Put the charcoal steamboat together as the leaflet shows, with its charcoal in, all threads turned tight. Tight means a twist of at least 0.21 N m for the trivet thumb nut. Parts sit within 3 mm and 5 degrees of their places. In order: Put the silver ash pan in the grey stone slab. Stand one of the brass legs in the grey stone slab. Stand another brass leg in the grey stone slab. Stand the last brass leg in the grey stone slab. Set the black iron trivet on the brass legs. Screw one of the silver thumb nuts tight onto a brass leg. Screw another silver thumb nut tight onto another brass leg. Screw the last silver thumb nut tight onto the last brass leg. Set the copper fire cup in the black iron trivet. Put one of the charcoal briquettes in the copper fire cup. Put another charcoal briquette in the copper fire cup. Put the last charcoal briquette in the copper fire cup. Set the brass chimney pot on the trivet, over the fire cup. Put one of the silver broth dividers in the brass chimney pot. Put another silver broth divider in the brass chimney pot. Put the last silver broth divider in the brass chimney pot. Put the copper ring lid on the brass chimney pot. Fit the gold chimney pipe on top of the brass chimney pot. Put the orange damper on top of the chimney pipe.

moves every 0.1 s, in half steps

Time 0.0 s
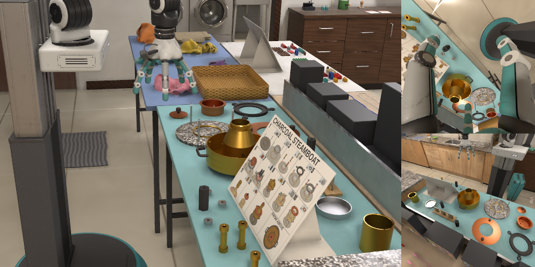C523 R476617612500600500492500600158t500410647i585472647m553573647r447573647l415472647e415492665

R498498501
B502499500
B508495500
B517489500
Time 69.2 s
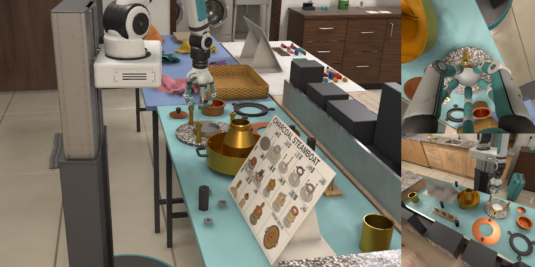C523 R501668720499600501478498597042t500471646i528491646m517523647r483524646l473491647e481510692

B494530500
B493535499
B492540499
B491544499
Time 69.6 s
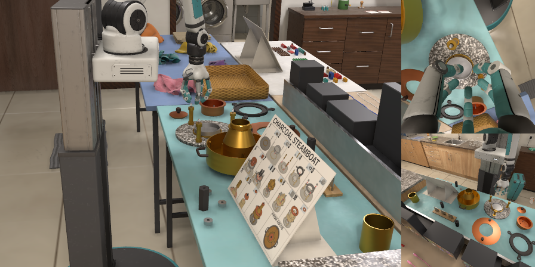C523 R497668736499600501478499598042t500471646i528491646m517523647r483524646l473491647e478510706

B490548500
B489550500
B489552499
B489553499
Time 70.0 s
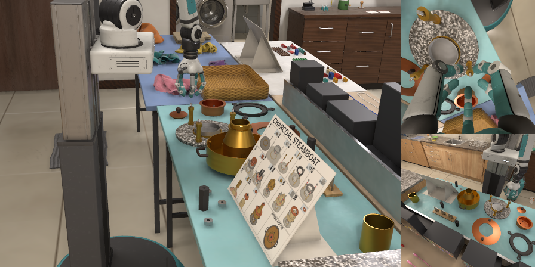C523 R491668757499600501478499598042t500471646i528491646m517523647r483524646l473491647e472510727

B489554499
B489553500
B490551500
B491549500
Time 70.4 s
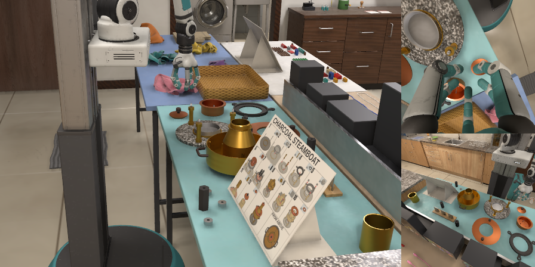C523 R485668779499600501478499598042t500471646i528491646m517523647r483524646l473491647e466509749

B491545499
B491541499
B492536499
B494531500
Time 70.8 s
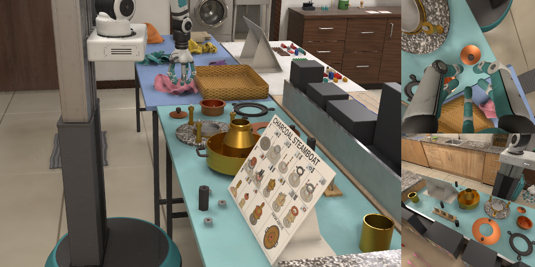C523 R480668795499600501478499598042t500471646i528491646m517523647r483524646l473491647e461509766

B495524500
B497518500
B498511500
hold
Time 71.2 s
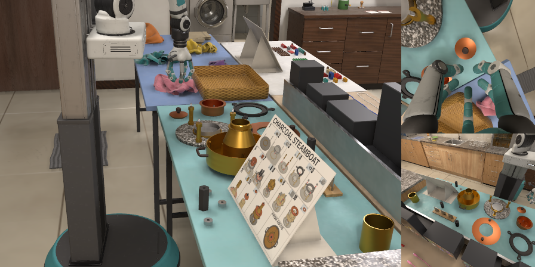C523 R479668802499600501478499598042t500471646i528491646m517523647r483524646l473491647e459509774

hold
hold
Rt500495502i504498502m502504502r497504502l495498502
Rt500472505i526491505m516522505r484522505l474491505
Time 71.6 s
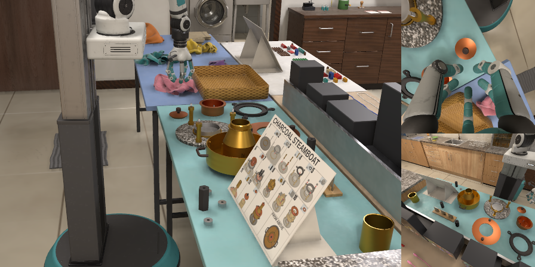C523 R479668802499600501478499598046t500469647i530490647m518525648r482525647l471490647e459509775

Rt500442499i557481499m535549498r464548499l443481499
Rt500426485i572477486m544560486r455561486l427476485
Rt500441479i563480477m539553477r461553477l437480477
Rt500465480
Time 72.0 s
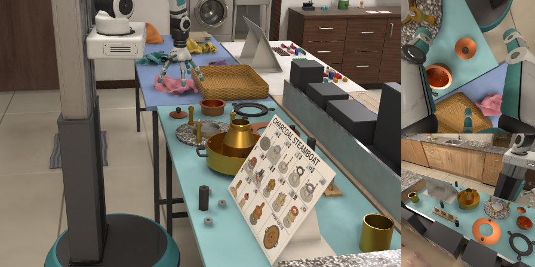C523 R479668802499600501478499598158t500392635i603467637m563587637r437587637l397466637e459509775

Rt500485489
hold
Rt500493494m501502498
Rt500499497
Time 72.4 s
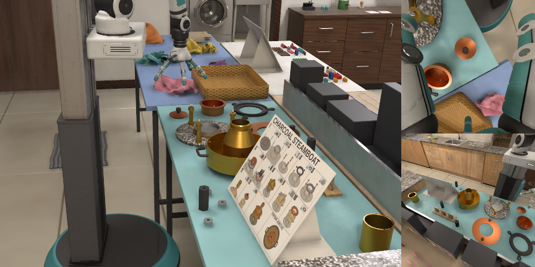C523 R479668802499600501478499598158t500383628i612464629m569595629r431595629l388464629e459509775

Rt500500499
R502494499t500503502i497501502m498498502r502498502l502501502
R513480501500502500500t500506505i493502504m496495504r504494504l506502504
R534472504500504500500t500509508i490503506m494492506r506492507l510503506
R571482510500504500500t500511509i489503507m493491507r507491508l511503507
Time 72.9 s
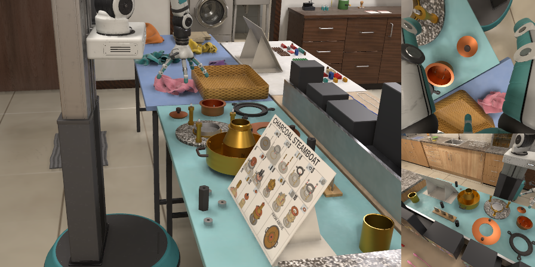C523 R482665803499600501480499598158t500388632i606466633m566591633r434590633l393466633e459508772

R604500516500504500500t500511509i489503508m493491508r507491508l511503507
R622514519t500506504i490503507m494491507r505493506l510503507
R627522520499502498500t500506504i495502504m496495504r504494504l506502504
R627528520499500498500t500502500i498501501m499498501r502498501l502501501
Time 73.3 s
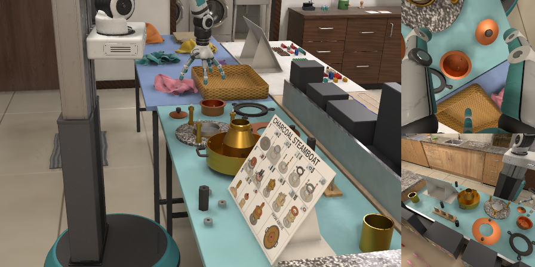C523 R507668807499600501482499598158t500398640i595469641m559581640r441581641l405469640e470516772

R625532521499498498500t500504502i495502502m496495503r504494503l504502502
R623536521499496498500t500500501i498501501m499499501r501499501l501501501
R621540522501494497500t500499500m499499501r501499501
R620546520501494497500t500505502i492503504m495493504r505493504l508502504
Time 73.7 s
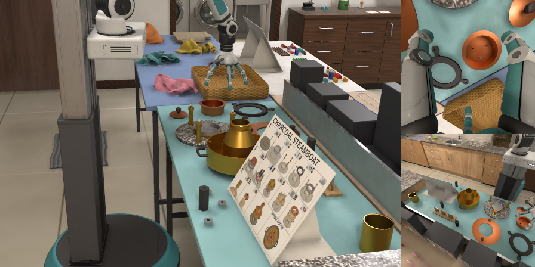C523 R534676812498600500479500598158t500400641i593470642m557579642r443579642l406470641e484532774

R617550517501494497500t500502501i501500500m501500500r499501500l500500501
R608556517501492497500t500504502i498501501m498497502r502497502l504501502
R596562517500490496500t500499500i504498498m503503498r497504498l497499498
R570572513500492496500l498499499
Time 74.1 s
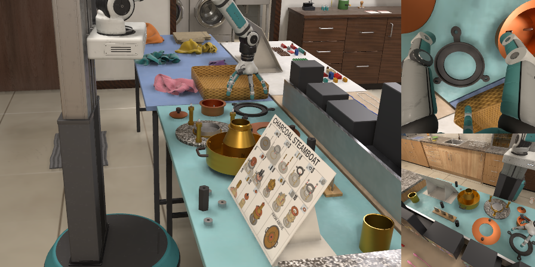C523 R557688816499600500473500596158t500404643i591471643m556577643r444577644l410471643e494556775

R544576508501494497500
R519564503i501500500
R504544500m500501500
R498520501
